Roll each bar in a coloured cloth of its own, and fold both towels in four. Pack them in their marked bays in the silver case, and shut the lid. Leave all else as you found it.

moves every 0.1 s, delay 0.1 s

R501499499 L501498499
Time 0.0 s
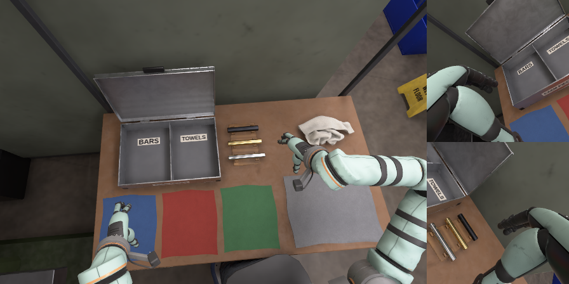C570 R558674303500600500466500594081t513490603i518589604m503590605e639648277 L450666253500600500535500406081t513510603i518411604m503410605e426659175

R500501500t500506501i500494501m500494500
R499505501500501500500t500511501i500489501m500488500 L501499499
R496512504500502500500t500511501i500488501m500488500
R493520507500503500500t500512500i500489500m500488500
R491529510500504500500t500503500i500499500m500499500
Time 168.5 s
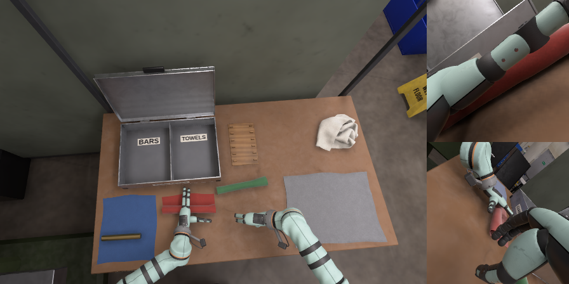C570 R533743260476597504404476517040t513513604i518565606m504565605e595696190 L479766274517587547517544412081t603496528i523380581m504373588e419720187

L501492479e490503496
L502495473e489508493
L503497471e491510492
L503498471e492510492
L503499474e494510493
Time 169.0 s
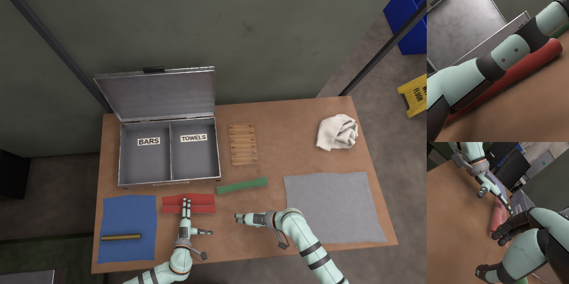C570 R533743260476597504404476517040t513513604i518565606m504565605e595696190 L481763262517587547517544412081t603496528i523380581m504371586e413722185

L501502484e498507495
L500506495e502503498
L499505504
L498503510
L499502512
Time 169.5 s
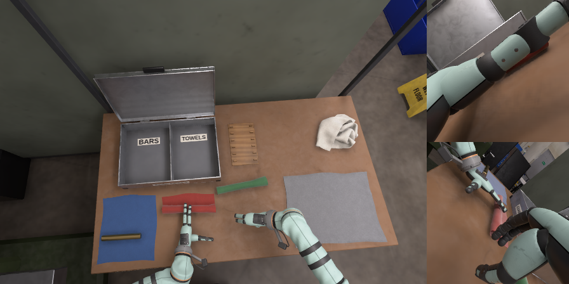C570 R533743260476597505404476517040t513513604i518565606m504565605e595696190 L481765258517587547517544412081t603496528i523380581m504370584e412725182

L499501513
L498501514
L498502514
L498502513m499501501
L498501513
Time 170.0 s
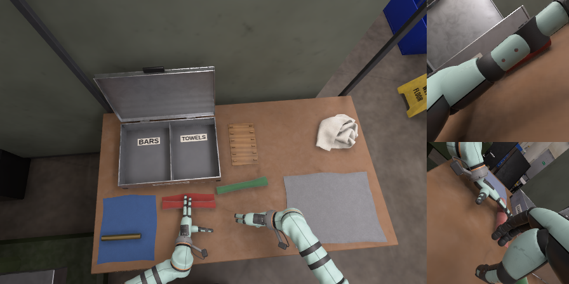C570 R533743260476597505404476517040t513513604i518565606m504565605e594696190 L481766266517587547517545412081t603496528i523380581m505368583e416722185

L498501513e509493507
L498502513m499500500e510493507
L498502512
L498501510m499500500
L498501507m499501501
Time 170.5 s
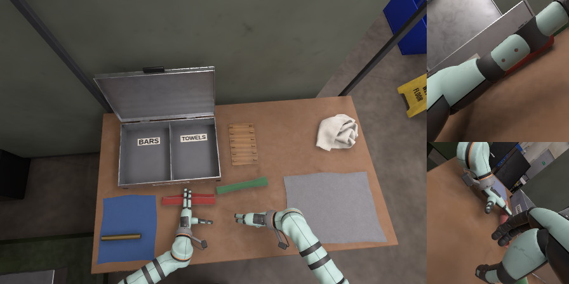C570 R533743260476597505404476517040t513513604i518565606m504565605e595696190 L480767274517587547516545412081t603497528i523380581m505369583e420719187

L498500503
hold
Lm499499499
hold
L499501499m499499499
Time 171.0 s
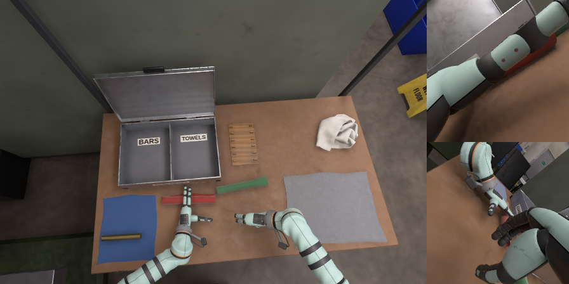C570 R533743259476597505404476517040t513513604i518565606m504565605e595696190 L480767275517587547516545412081t603497528i523380581m505370584e421719188

Lm499501501
hold
Lm499502502
L499498499m499502502
L499496499
L499492499
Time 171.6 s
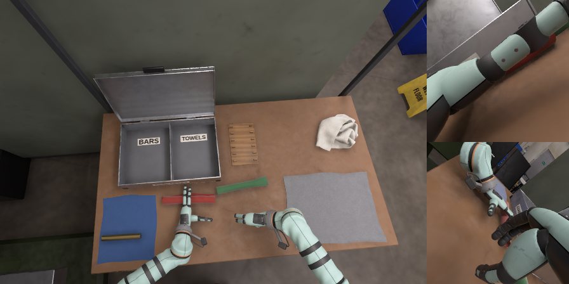C570 R533743260476597504404476517040t513513604i518565606m504565605e595696190 L480767275517587547517544412081t603497528i523380581m504371585e421719188

L499488498
L500489490
L500492481
L501495476e489504495
L501497476e491504495
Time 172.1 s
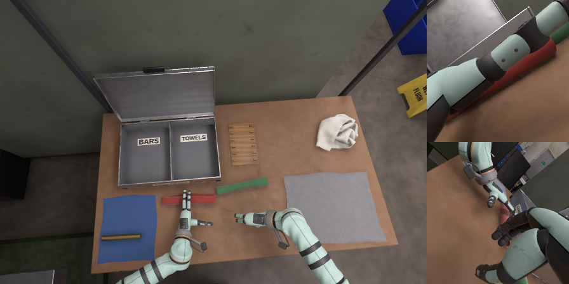C570 R533743260476597504404476517040t513513604i518565606m504565605e595696190 L480763271517587547517544412081t603497528i523380581m503371586e417719187

L501502484
L500506495
L499505504
L498502510
L498501512
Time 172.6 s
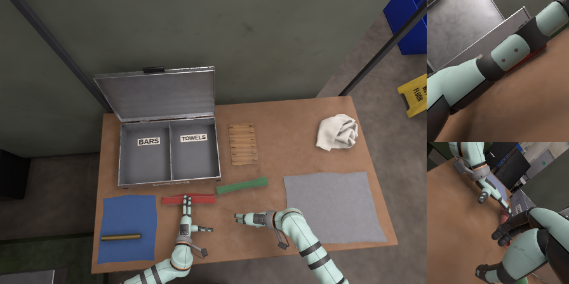C570 R533743260476597504404476517040t513513604i518565606m504565605e595696190 L481765267517587547517544412081t603497528i523380581m503371586e415721185

L499500512
L498500512
L498500512
L499497510
L499494506
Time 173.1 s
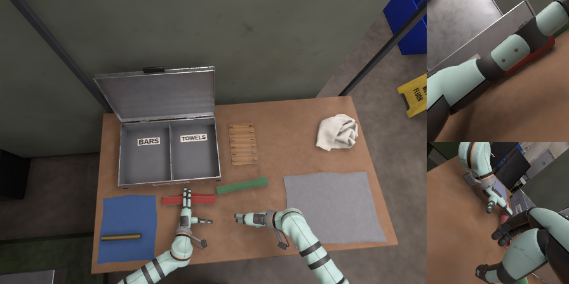C570 R533743260476597505404476517040t513513604i518565606m504565605e595696190 L480767273517587547517544412081t603497528i523380581m503371586e420719187

L498492502
L498491500
L499491499e499494504
L499491499
L499493499
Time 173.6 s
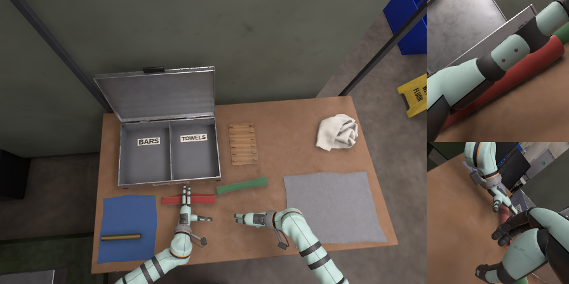C570 R533743260476597504404476517040t513513604i518565606m504565605e595696190 L480763275517587547517544412081t603497528i523380581m503371586e420717189

L500495499
hold
L499498498
hold
hold
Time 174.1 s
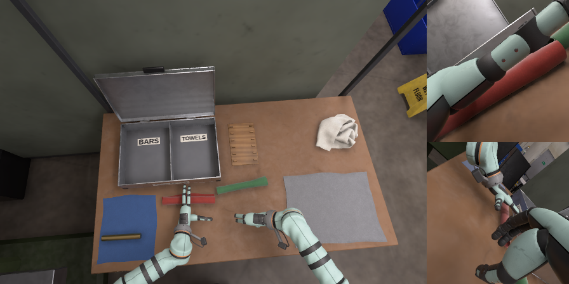C570 R533743260476597504404476517040t513513604i518565606m504565605e595696190 L480762275517587547517544412081t603497528i523380581m503371586e419716189

R499496497500499501500 L498496497499500501500
R498494496500498503500 L497493495
R498491494500496505500e498511498 L494488491497501501500
R497487491501495507500e499515497 L491484488495502502500
R496485489501494508500e499515496 L490480485494502503500
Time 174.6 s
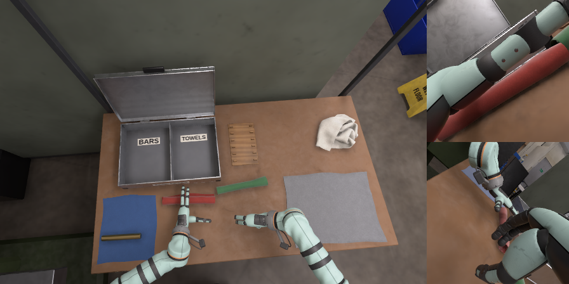C570 R532740258470595503405470512040t513513604i518565606m504565605e595698190 L478758273516589543515541410081t603497528i523380581m503371586e416715189

R496484488501493510500e498514496 L489477484493502503500
R496484487501492511500e497515497 L487477484493502503500
R496485488501492510500e495516498 L485479483493502504500
R495487489500493510500e494516499 L482481484492502504500
R495488490499494510500e492515500 L479482486492501504500
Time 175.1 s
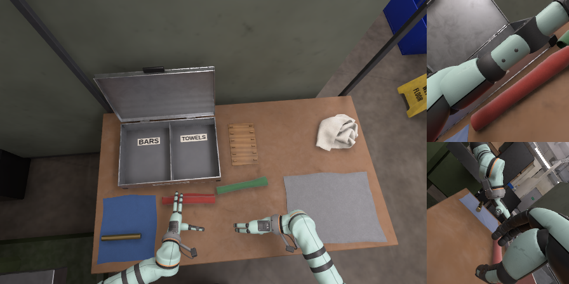C570 R530732252453588500412453499040t513513604i518565606m504565605e595706187 L471748264511594532509531405081t603497528i523380581m503371586e405708189

R495489490499494510500e491515500 L477485486492501504500
R495490490499495510500e490515500 L476486486492502504500
R495491490499495509500e489516501 L475486486492502505500
R495491490499494509500e488515501 L476486487492501505500
R495492491499495509500e489512502 L478488489492501504500
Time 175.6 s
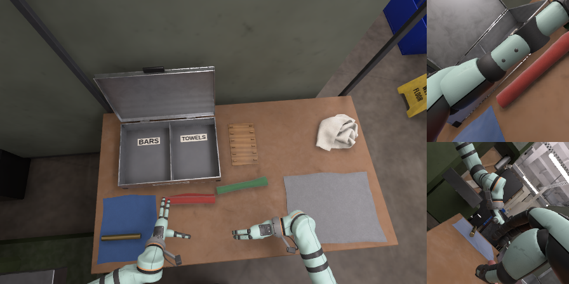C570 R527727247438578493423437491040t513513604i518565606m504565605e592714185 L459741256504598518504517402081t603497528i523380581m503371586e394699187

R496493493499496507500e490509502 L481490490493501503500
R497495495499497505500e491507502 L487493492496501502500
R498497496499498503500e493505502 L492495495498501501500
Re496503502 L496496498498500501500
L499498499
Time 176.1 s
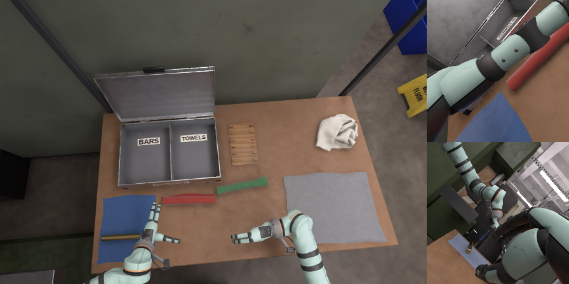C570 R525725244431571488430430488040t513513604i518565606m504565605e588719185 L451737252500600509502509400081t603497528i523380581m503371586e388693184

hold
hold
R500498498 Lt497505514i498509510m500518514
Lt483514540i495531523m500532518
Lt462517557m500535516
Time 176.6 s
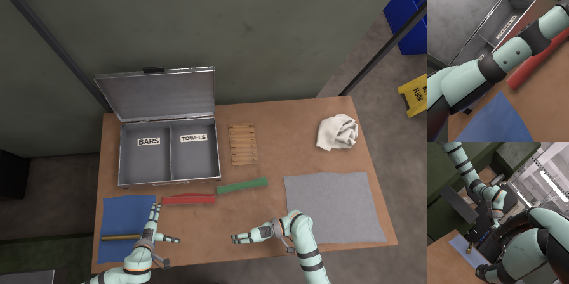C570 R526725244431571487430430488040t513513604i518565606m504565605e588720185 L451737252500600508502508400081t602499535i522383586m503380593e388693185

Lt437513557m500520507
Lt424503540m500511503
hold
hold
hold
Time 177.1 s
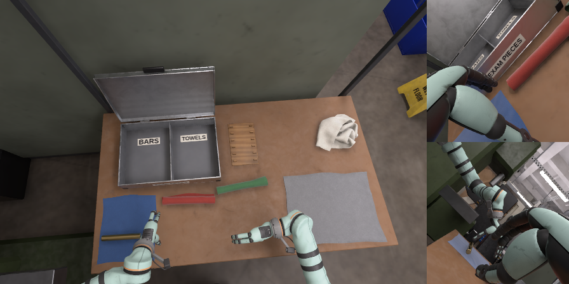C570 R526725244431571487430430488040t513513604i518565606m504565605e588720185 L451737252500600508502508400081t519512603i518411604m503409605e388693185

Lt496499500
hold
R497498497 Lt499500500
R493498495e494507498
R489499491501501500500e493513495
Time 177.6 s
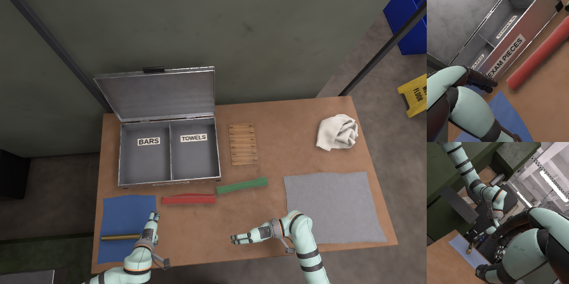C570 R525724243431571487430430488040t513513604i518565606m504565605e588720185 L451737252500600508502508400081t513511603i518411604m503410606e388693185

R484499487501502499500e496513493
R480499484500503499500
R477499482500503499500
R476500482500503499500
R476500482500503499500
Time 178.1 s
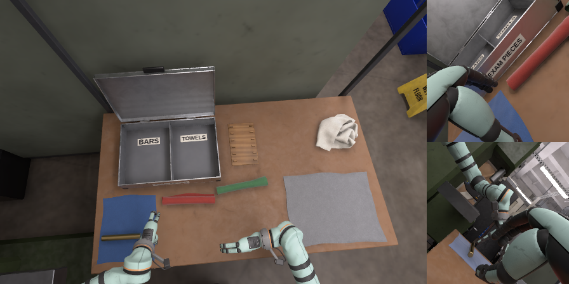C570 R515725236432572491428431491040t513513604i518565606m504565605e587727180 L451737252500600508502508400081t513511603i518411604m503410606e388693185

R476499481500503499500
R476499482500503499500
R479499484500503499500
R483499486
R488499489500501500500
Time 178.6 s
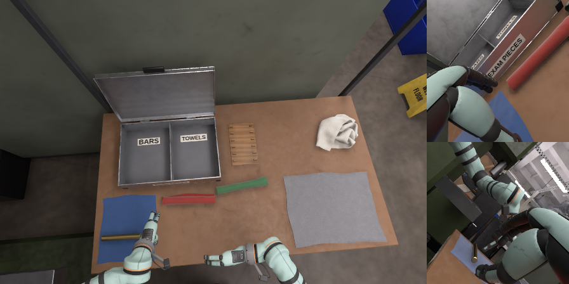C570 R502725227433574495426433495040t513513604i518565606m504565605e586732176 L451737252500600508502508400081t513511603i518411604m503410606e388693185

R493499494
R497499497
hold
hold
hold
Le501484503
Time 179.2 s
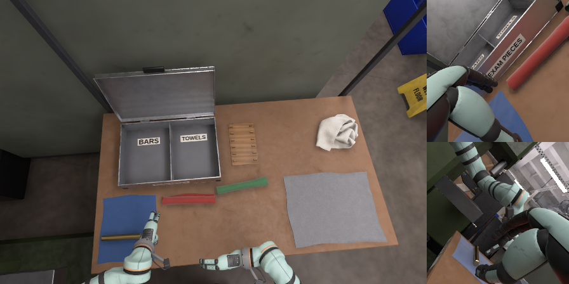C570 R500726225433574496426433496040t513513604i518565606m504565605e585734175 L451737252500600508502508400081t513511603i518411604m503410606e388693185

Le502469505
Le503466504
Le507467505
Le508467504
Le509470503
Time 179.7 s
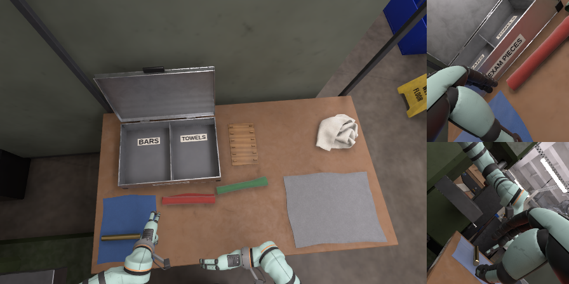C570 R500726225433574496426433496040t513513604i518565606m504565605e585734175 L451737252500600509502509400081t513511603i518411604m503410606e389678186

hold
hold
Le502498501
R499498499
hold
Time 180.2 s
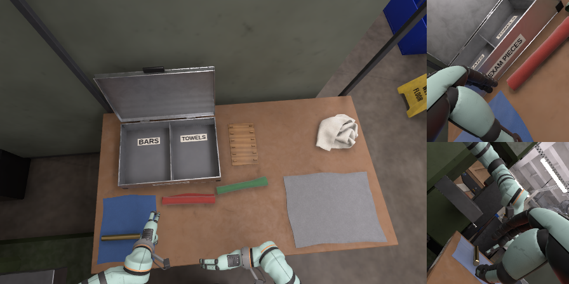C570 R500726225433574496426433496040t513513604i518565606m504565605e585734175 L451737252500600509502509400081t513511603i518411604m503410606e392670187

R500499499500501499500i500499500m500499500 Lt500491501i500504501m500504499
R499499499500502498500t500508499i500494499m500497499 L499499497t500486501i500509501m500510499
R499500499500503498500t500503501i500497500m500497500 L497499496t500484501i500512501m500511500
R498501499499506496500t501509499i500494499m500497499 L495500494t500487500i500512500m500513500
R497502500498509494500t500499500i500501500m500499500 L494501492499499500500t500487500i500511500m500513500
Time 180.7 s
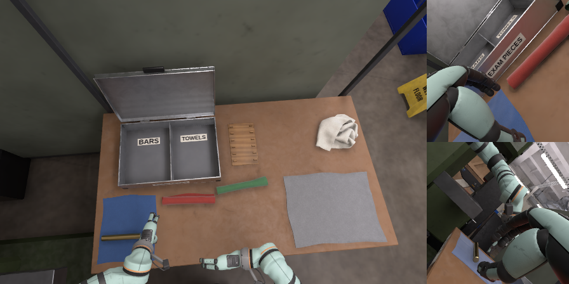C570 R499726225435576498424435499032t513517604i518562605m504563605e585734175 L450737251500600508502508400064t513497604i518421605m504420605e391670187

R497503500497511492500t500498500 L492502491t500494500i500511500m500512500
R497504501496512491500 L491502489498499500500t500493500i500510500m500510500
R496504501497513490500 L491502489t500492500i500503500m500501500
R496504501497513490500 L491502489499499500500t500501500m500499500
R496504501497513491500 L491502489498499500500t500499500i500502500m500501500
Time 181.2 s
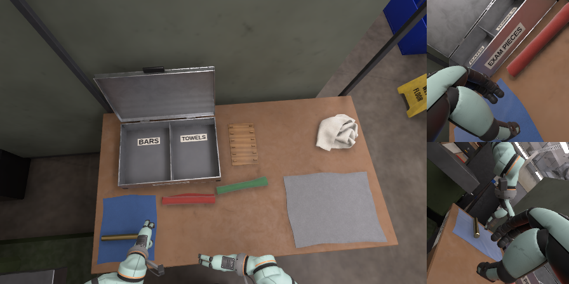C570 R498729227449586506416449521034t513516604i518562605m504562605e590730175 L446739246500600506504506400038t513484604i518434605m504433605e387670184

R497504501497513491500 L491502490t501489498i500511498m500507499
R497504501497512491500 L491502490499499500500t500499500i500503500m500503500
R496504501497512490500 L491502489498499499500m500502500
R496504501497513490500 L491502489498499500500
R496504501497513491500 L491502489499499500500
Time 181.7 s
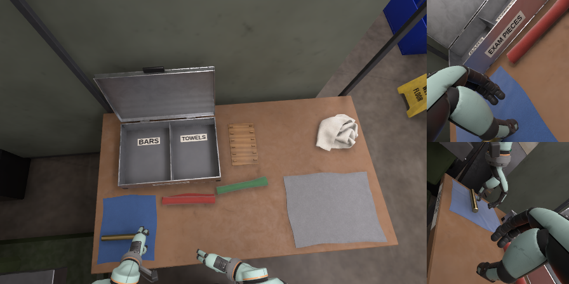C570 R497733228468594511416467544034t513516604i518562605m504562605e590725179 L441741241500600503505503400034t513483604i518437605m504436605e382670181

R496504501496513491500 L491502489499499500500
R496503502497513491500 L492502489498499500500
R497503502498511492500 L493502491
R498502501498509493500 L494501493499500500500
R499501500498506495500 L496500495
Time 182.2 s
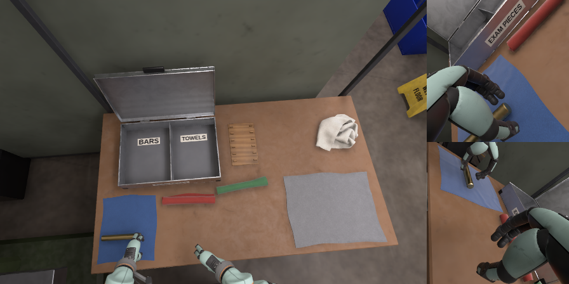C570 R495736229486598510425483564034t513516604i518562605m504562605e585722186 L436743236500600501507501400036t513485604i518437605m504436605e379670177

R499500499499503498500 L498500496
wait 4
L501498499
hold
L501498499
hold
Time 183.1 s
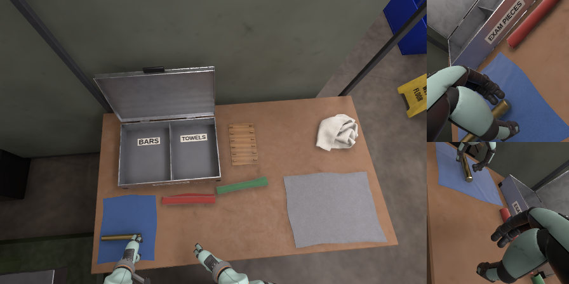C570 R495737230490599509427486567034t513516604i518562605m504562605e583721188 L436743235500600500507500400036t513485604i518437605m504436605e377670176

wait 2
B503505500
B509517500
B515531500
B519540500
B520542500
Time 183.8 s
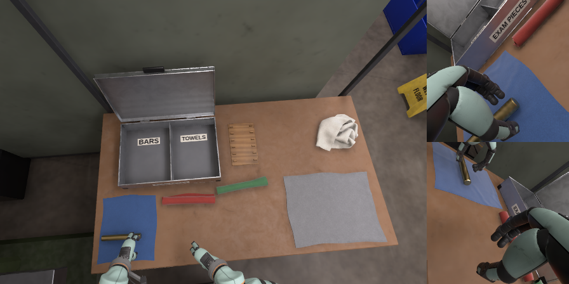C570 R489737232489599510427485567034t513516604i518562605m504562605e575721191 L430742237499600501507501400036t513485604i518437605m504436605e370670179

B518536500
B512524500
L509495496500500501500 B505510500
hold
hold
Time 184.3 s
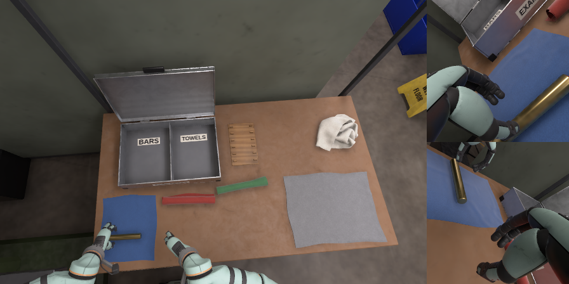C570 R470737239490599509427486567034t513516604i518562605m504562605e559721197 L410744244501600500507500400036t513485604i518437605m504436605e354670186

hold
hold
hold
hold
hold
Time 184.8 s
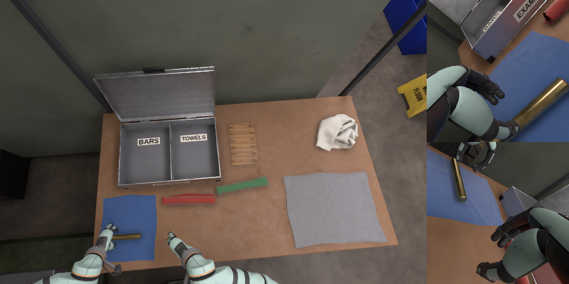C570 R471737239490599509427486567034t513516604i518562605m504562605e559721197 L412744244501600500507500400036t513485604i518437605m504436605e354670185

L502498498
L501500499
L501503499
L502507499
L503509499
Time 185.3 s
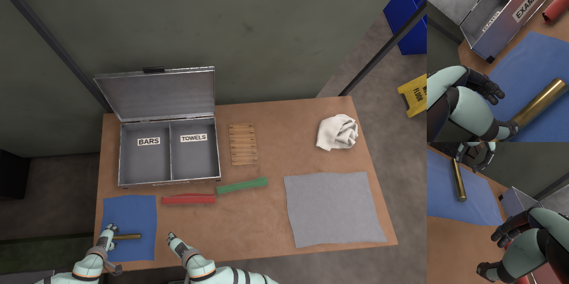C570 R471737239490599510427486567034t513516604i518562605m504562605e559721197 L412744244500600500507500400036t513485604i518437605m504436605e354670186

L503510499
L503511498
L502511498
L501509499
L500508499
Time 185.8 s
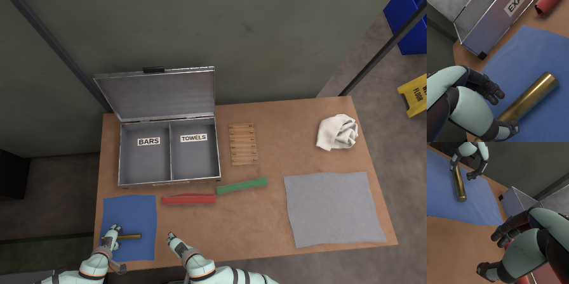C570 R471737239490599509427486567034t513516604i518562605m504562605e559721197 L414751244500600500507500400036t513485604i518437605m504436605e355675188

L500507499
L500506499
L500505499
L500503499
hold
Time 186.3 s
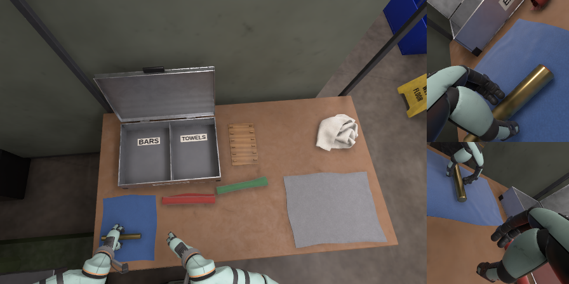C570 R471737239490599509427486567034t513516604i518562605m504562605e559721197 L414755244500600500507500400036t513485604i518437605m504436605e356678188

L500499499
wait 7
Lt500495500i500506500m500505500
Lt500489500i500511500m500511500
L500498499500500501500t500496500i500503500m500501500
Lt501488497i500507498m500503499
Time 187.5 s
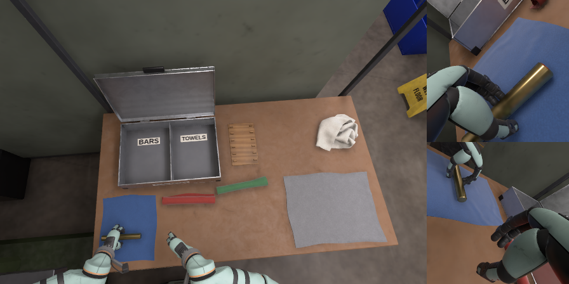C570 R471737239490599509427486567034t513516604i518562605m504562605e559721197 L414756244500600500507500400031t513483605i518439606m504439605e356679188

Lt502482494i500511496m500504498
L500499499t502477492i499516495m500509498
Li499516495m500508498
hold
hold
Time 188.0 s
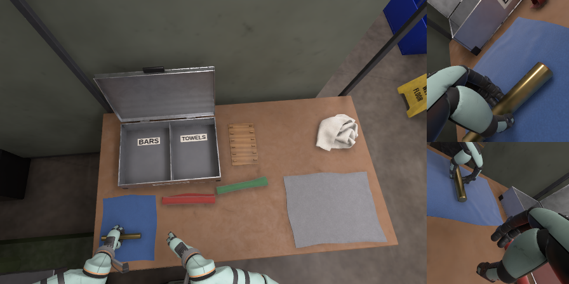C570 R471737239490599509427486567034t513516604i518562605m504562605e559721197 L413756244499600500507500400018t513474603i518444605m504443605e356678189

hold
L500497499
L500495499
L500492499
L501489499
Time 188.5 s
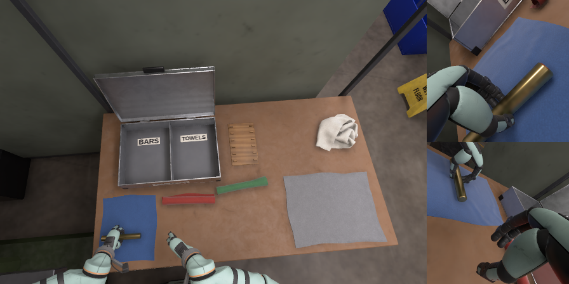C570 R471737239490599509427486567034t513516604i518562605m504562605e559721197 L413755244499600500507500400018t512475604i517445605m503444605e356678188

L505490501
L508491503
L510494505
L511497505
L508500503
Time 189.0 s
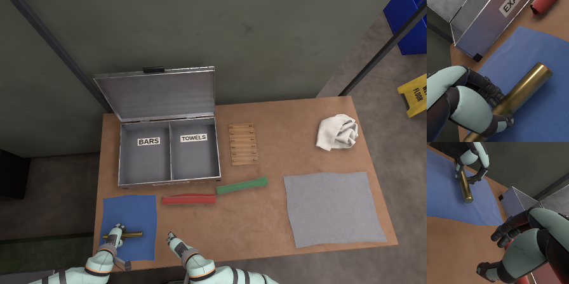C570 R471737239490599509427486567034t513516604i518562605m504562605e559721197 L417753246499600500507500400018t512475604i517445605m503444605e358677190

L504502501
L501503499e504502503
L500502499e503501502
L500500499e501502501
L500499498e501502501
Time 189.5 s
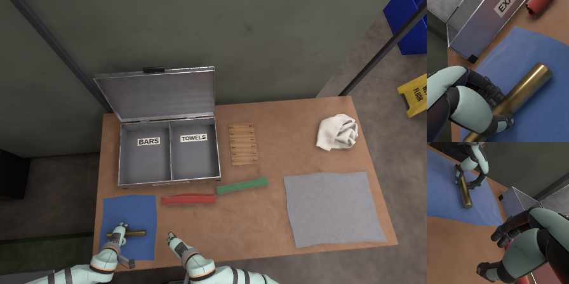C570 R471737239490599509427486567034t513516604i518562605m504562605e559721197 L418755247499600500507500400018t512475604i517445605m503444605e360678192

Le501501501
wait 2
L500499499t501489497i500508498m500503499
Lt500501500i500501500m500501500
Li500499500m500499500
Lt500501500i500498500m500498500
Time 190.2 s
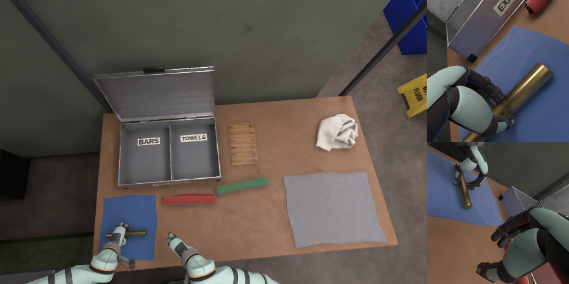C570 R471737239490599510427486567034t513516604i518562605m504562605e559721197 L418756247499600500507500400020t512476604i517444605m503444605e360679192

Lt500501500i500498500m500497500
Lt500502500i500497500m500497500
Lt500506500i500496500m500497500
hold
Lm500498500
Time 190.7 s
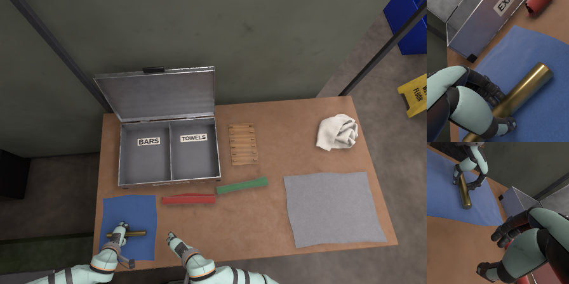C570 R471737239490599509427486567034t513516604i518562605m504562605e559721197 L418756247499600500507500400028t512480604i517440605m503440605e360679192

hold
hold
hold
R499499499 L501497499i500499500m500499500
R498499499 L500494499
R496499498500501500500 L500491499
